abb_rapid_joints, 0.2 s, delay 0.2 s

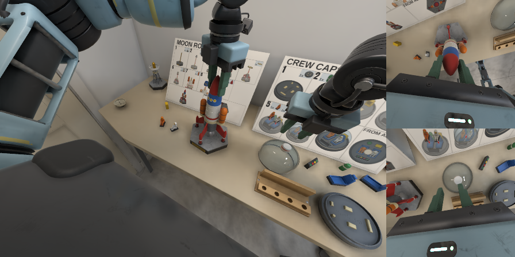R joints 137 28 -96 101 -90 84 -107, 541 -97 159, 26 1 -97, 1 -100 0, 35. L joints 147 30 -98 90 113 -95 29, 522 143 238, 0 0 -100, -51 -86 0, 37. Torso joints 365. Base. Camera 197 38 443, 57 32 -75, 49 -87 0
T_ROB_R: MoveAbsJ [136.7,28.0,-96.4,101.5,-89.6,83.9,-107.2], vmax, fine, tool0;
T_ROB_R: g_MoveTo 35.0;
T_ROB_L: MoveAbsJ [146.7,29.8,-98.5,90.3,112.9,-95.2,29.2], vmax, fine, tool0;
T_ROB_L: g_MoveTo 36.7;
Set_torso [364.8];
Set_base [0.0,0.0,0.0];

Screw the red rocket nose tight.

T_ROB_R: MoveAbsJ [136.6,28.0,-96.4,101.5,-89.6,83.9,-107.2], vmax, fine, tool0;
T_ROB_L: MoveAbsJ [142.4,30.3,-92.2,90.4,109.2,-98.9,-17.9], vmax, fine, tool0;
T_ROB_L: g_MoveTo 30.3;
Set_base [-0.1,0.1,0.0];
